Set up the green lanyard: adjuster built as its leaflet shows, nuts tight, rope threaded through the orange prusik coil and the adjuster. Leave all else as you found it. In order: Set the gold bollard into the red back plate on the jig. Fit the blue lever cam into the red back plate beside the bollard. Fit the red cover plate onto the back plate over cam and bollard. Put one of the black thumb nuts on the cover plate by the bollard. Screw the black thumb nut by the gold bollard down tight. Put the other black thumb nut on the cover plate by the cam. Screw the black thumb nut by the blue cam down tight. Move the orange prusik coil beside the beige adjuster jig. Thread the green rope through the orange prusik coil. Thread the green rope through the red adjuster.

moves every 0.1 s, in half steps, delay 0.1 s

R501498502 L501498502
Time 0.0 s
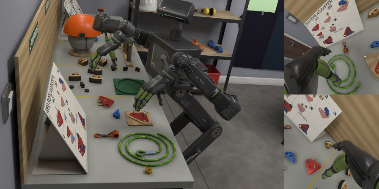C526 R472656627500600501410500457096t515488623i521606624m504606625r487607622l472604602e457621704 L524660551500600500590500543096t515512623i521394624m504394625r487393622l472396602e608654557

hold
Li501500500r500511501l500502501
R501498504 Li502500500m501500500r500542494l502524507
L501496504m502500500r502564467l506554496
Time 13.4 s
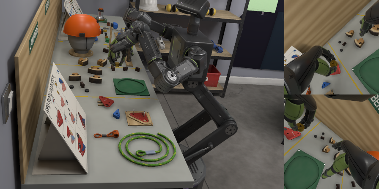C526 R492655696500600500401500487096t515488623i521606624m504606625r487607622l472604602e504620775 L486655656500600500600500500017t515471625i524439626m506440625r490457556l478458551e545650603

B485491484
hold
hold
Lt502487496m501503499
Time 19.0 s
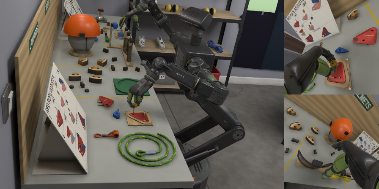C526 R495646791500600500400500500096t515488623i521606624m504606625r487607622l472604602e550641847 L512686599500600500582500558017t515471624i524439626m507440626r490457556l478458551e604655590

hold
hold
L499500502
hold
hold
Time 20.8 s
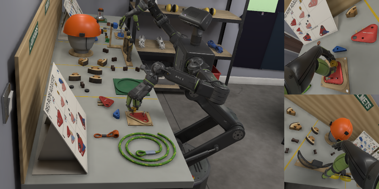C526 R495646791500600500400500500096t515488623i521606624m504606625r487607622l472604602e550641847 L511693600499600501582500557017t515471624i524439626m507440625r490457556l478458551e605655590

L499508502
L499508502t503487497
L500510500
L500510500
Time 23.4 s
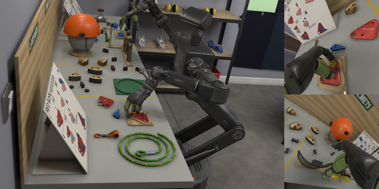C526 R495646791500600500400500500096t515488623i521606624m504606625r487607622l472604602e550641847 L511698600499600501582500557037t515481624i524429625m507430625r490459561l478460556e605654591

L500478500r500500502l500500502
L500450500t500501500i500498500m500497500r500500502
L500426503t500508500i500491500m500491500r500500502
L500416503r500500502l501500501
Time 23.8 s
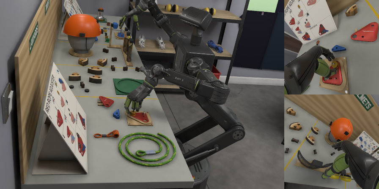C526 R495646791500600500400500500096t515488623i521606624m504606625r487607622l472604602e550641847 L511691599499600501582500557035t515478625i524428626m506428625r490459564l478460558e604655590

L502404501
L502394501
L502422501r500501501
L500466503l500501500
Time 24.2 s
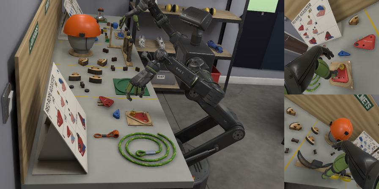C526 R495646791500600500400500500096t515488623i521606624m504606625r487607622l472604602e550641847 L511670600499600501582501558049t515485625i524421626m506421625r490459565l479460559e594659590

hold
L500498500
hold
L497500500500502500500
L494500501500504500500
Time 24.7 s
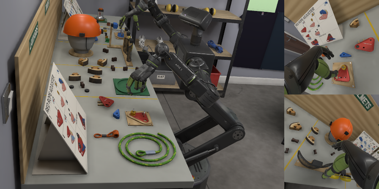C526 R495646791500600500400500500096t515488623i521606624m504606625r487607622l472604602e550641847 L511669600499600501582500558050t515486625i524421626m506421625r490460566l478461559e593659590

L490500503501508498500
L483502502504512498500e492500501
Re503498500 L477502500504516498500e490494500
L473500500504518498500e489496502
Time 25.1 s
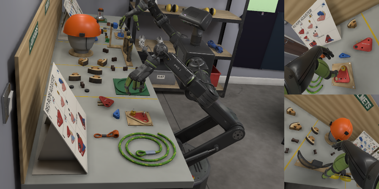C526 R495646791500600500400500500096t515488623i521606624m504606625r487607622l472604602e550640847 L509669600500600502585499553050t515486625i524421626m506421625r490460566l478461559e592659590

L469496502503522500500e480496503
Re503496500 L466496502503524500500e479490502
L466492499502524501500e479486504
Re496506499 L465486497500522503500e480484503
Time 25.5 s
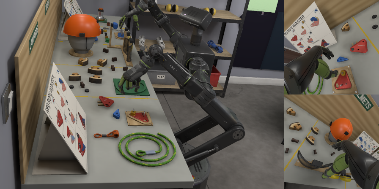C526 R495646791500600500400500500096t515488623i521606624m504606625r487607622l472604602e551640847 L502669600503600504593496537050t515486625i524421626m506421625r490460566l478461559e587657590

L465486497499520502500e479482504
L470484493498518503500e485482504
L476484492496516505500e492478504
L482482491496514505500e493482502
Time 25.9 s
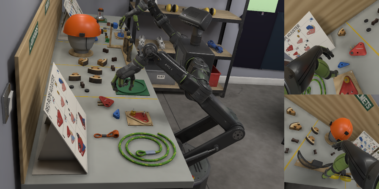C526 R495646791500600500400500500096t515488623i521606624m504606625r487607622l472604602e550641847 L495666598502600503597498523050t515486625i524421626m506421625r490460566l478461559e583653591

L486484492495510504500e493488502
L491490496496506502500e496490502
L495494496
hold
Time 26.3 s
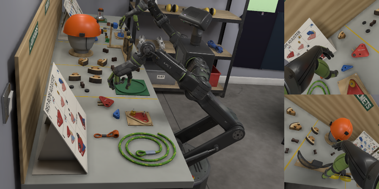C526 R495646791500600500400500500096t515488623i521606624m504606625r487607622l472604602e550641847 L492664596500600500599500517050t515486625i524421626m506421625r490460566l478461559e582651591

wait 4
L502498501
hold
hold
L502538501
L502578501
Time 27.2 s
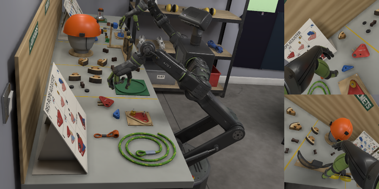C526 R495646791500600500400500500096t515488623i521606624m504606625r487607622l472604602e550641847 L492664596500600500599500517050t515486625i524421626m506421625r490460566l478461559e582651591

L501596498
L501586498
L502554501
hold
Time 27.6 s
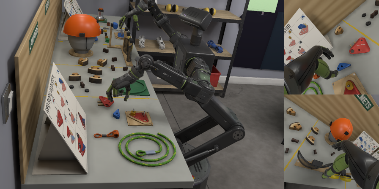C526 R495646791500600500400500500096t515488623i521606624m504606625r487607622l472604602e550641847 L492682596500600500599500516050t515486625i524421626m506421625r490460566l478461559e588656590

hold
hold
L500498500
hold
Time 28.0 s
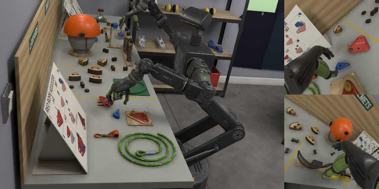C526 R495646791500600500400500500096t515488623i521606624m504606625r487607622l472604602e550641847 L492684596500600500599500516050t515486625i524421626m506421625r490460566l478461559e589656590

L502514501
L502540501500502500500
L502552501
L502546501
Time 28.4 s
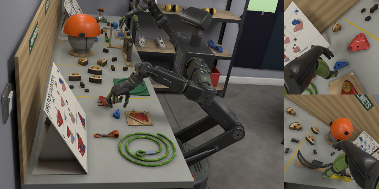C526 R495646791500600500400500500096t515488623i521606624m504606625r487607622l472604602e550641847 L492691596500600500599500515050t515486625i524421626m506421625r490460566l478461559e590658590

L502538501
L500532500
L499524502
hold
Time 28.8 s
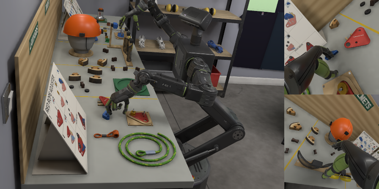C526 R495646791500600500400500500096t515488623i521606624m504606625r487607622l472604602e550641847 L492698596500600500599500515050t515486625i524421626m506421625r490460566l478461559e591659590

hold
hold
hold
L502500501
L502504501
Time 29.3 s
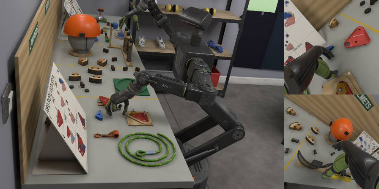C526 R495646791500600500400500500096t515488623i521606624m504606625r487607622l472604602e550641847 L492699597500600500599500515050t515486625i524421626m506421625r490460566l478461559e592659590

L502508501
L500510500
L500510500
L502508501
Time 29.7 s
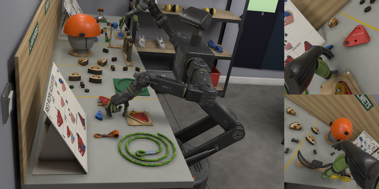C526 R495646791500600500400500500096t515488623i521606624m504606625r487607622l472604602e550641847 L492701597500600500599500515050t515486625i524421626m506421625r490460566l478461559e592659590

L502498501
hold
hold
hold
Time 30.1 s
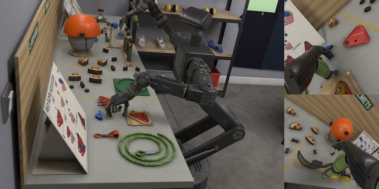C526 R495646791500600500400500500096t515488623i521606624m504606625r487607622l472604602e550641847 L492700597500600500599500515050t515485625i524421626m506421625r490460566l478461559e592659590

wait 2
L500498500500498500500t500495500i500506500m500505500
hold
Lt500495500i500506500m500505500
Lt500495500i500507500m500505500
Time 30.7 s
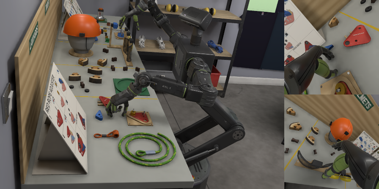C526 R495646791500600500400500500096t515488623i521606624m504606625r487607622l472604602e550641847 L492700596500600500599500516040t515481625i524426626m506426625r490460566l478461559e592659590

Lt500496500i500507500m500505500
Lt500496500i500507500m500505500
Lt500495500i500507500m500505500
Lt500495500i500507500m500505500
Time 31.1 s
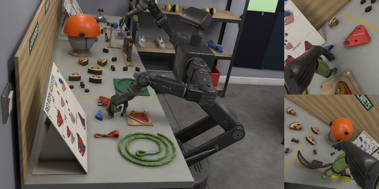C526 R495646791500600500400500500096t515488623i521606624m504606625r487607622l472604602e550641847 L492700596500600500599500516028t515476625i524434626m506432625r490460566l478461559e592659590

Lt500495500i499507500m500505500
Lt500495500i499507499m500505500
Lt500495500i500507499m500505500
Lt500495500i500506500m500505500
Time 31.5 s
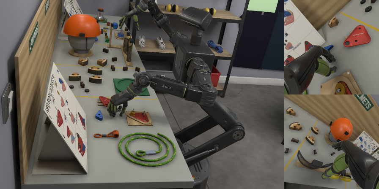C526 R495646791500600500400500500096t515488623i521606624m504606625r487607622l472604602e550641847 L492700596500600500599500516015t515470625i524443625m506438625r490460566l478461559e592659590

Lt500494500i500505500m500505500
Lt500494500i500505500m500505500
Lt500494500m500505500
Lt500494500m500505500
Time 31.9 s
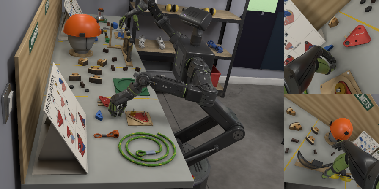C526 R495646791500600500400500500096t515488623i521606624m504606625r487607622l472604602e550641847 L492700596500600500599500516004t515465625i524448626m506443625r490460566l478461559e592659590

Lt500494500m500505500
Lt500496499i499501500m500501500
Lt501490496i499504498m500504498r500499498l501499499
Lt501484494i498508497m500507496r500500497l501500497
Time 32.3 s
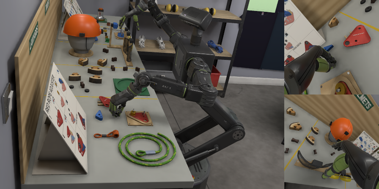C526 R495646791500600500400500500096t515488623i521606624m504606625r487607622l472604602e550641847 L492700596500600500599500516000t515459624i524450626m506448625r490460566l478461559e592659590

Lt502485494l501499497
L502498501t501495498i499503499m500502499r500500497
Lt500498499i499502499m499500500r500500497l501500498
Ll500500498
